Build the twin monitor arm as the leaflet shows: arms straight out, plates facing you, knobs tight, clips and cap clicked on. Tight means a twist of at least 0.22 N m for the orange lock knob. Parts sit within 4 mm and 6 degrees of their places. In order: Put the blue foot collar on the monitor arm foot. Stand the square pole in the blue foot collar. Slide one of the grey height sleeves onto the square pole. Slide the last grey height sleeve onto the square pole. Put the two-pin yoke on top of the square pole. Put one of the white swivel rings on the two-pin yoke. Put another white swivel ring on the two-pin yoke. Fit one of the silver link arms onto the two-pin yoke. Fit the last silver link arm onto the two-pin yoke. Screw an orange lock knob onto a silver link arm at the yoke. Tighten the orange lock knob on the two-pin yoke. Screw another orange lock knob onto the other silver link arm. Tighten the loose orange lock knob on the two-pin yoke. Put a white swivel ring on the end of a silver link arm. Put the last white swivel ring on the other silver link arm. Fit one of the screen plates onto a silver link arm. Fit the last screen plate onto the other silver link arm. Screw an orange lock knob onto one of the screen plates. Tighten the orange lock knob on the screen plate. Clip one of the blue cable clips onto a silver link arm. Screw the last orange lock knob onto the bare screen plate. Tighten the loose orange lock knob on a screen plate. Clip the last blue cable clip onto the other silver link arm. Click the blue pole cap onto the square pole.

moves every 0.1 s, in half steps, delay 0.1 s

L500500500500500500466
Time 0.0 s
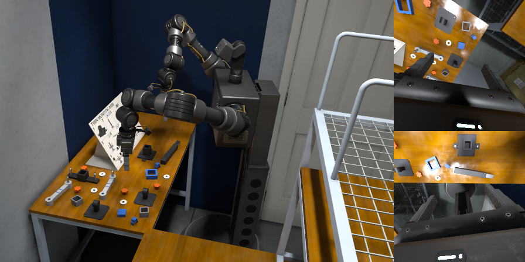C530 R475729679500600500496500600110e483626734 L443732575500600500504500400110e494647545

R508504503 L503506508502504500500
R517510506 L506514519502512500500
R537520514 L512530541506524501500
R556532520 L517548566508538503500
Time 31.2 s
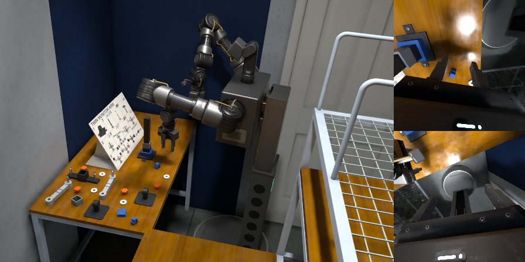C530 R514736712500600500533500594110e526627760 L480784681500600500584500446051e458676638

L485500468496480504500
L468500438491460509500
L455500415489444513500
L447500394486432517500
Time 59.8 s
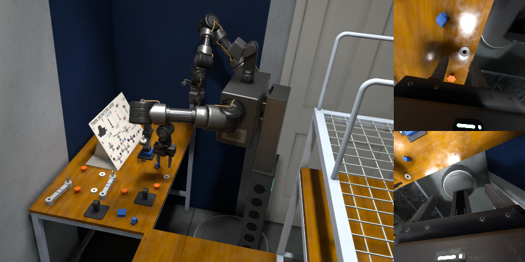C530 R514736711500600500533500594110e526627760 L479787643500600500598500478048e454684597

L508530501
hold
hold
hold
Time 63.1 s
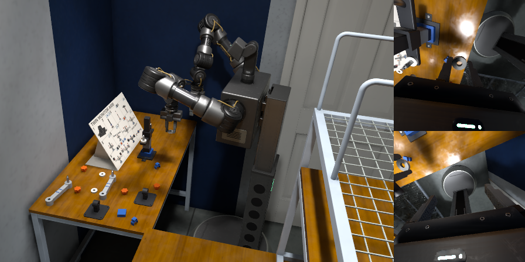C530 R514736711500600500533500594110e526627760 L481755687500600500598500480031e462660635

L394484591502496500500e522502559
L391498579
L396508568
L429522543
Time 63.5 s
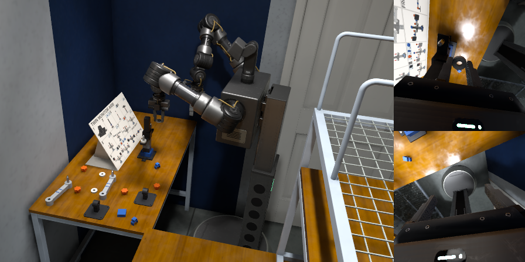C530 R514736712500600500533500594110e526627760 L462752705501600500598499482031e466660647

L464534518
L490528503
hold
hold
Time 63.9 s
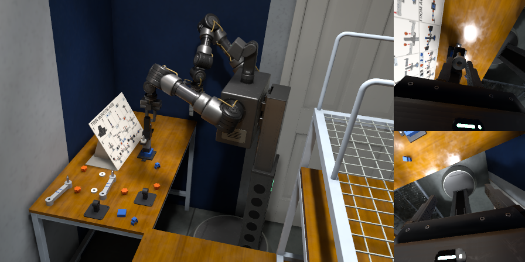C530 R514736712500600500533500594110e526627760 L453756711500600500598500482031e468665654

hold
hold
L500508500
L500516498
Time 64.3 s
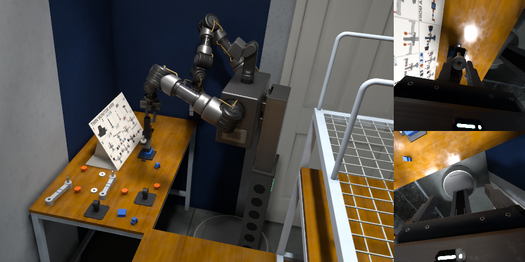C530 R514736712500600500533500594110e526627760 L453756711500600500598500482031e468665654

L500522498
L500522500
L500524500
L500530500
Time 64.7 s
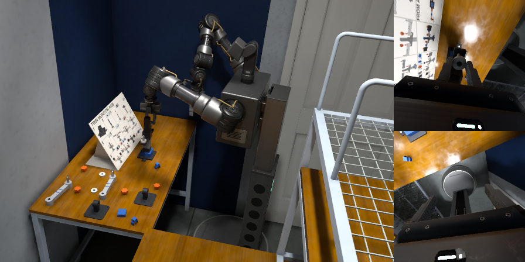C530 R514736711500600500533500594110e526627760 L453760710500600500598500482031e467668654

L500538500
L500542500
L500536500
L500522500
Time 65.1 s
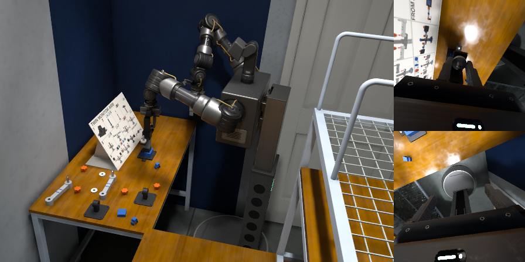C530 R514736711500600500533500594110e526627760 L453766710500600500598500482031e466672655

L500510500
hold
hold
hold
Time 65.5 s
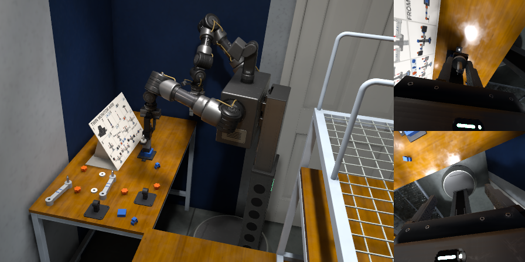C530 R514736711500600500533500594110e526627760 L453770711500600500598500482031e466674655

L500502500500500500512
hold
hold
hold
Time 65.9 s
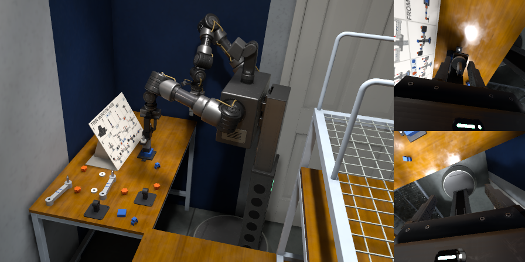C530 R514736711500600500533500594110e526627760 L453770711500600500598500482043e466674655

L500496498
L500482498
L500462500
L502434498
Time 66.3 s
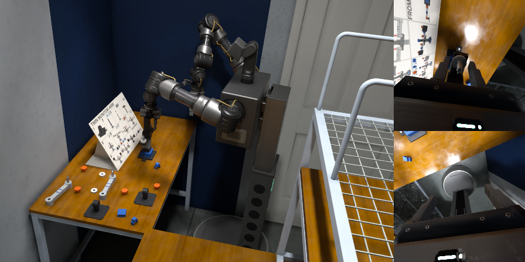C530 R514736711500600500533500594110e526627760 L452768710500600500598500482043e466674655

L507408495
L518386482
L531378469
L545380450
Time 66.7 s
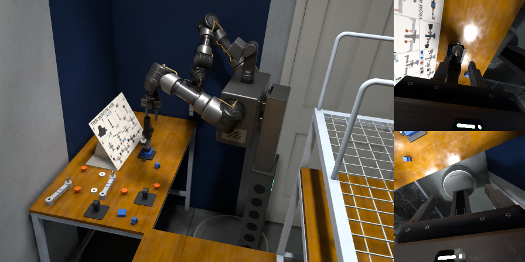C530 R514736712500600500533500594110e526627760 L455750708499600500598501482043e467663652

L557396438e513410431
L571438421e508426422
L580492412e494462425
L573552419
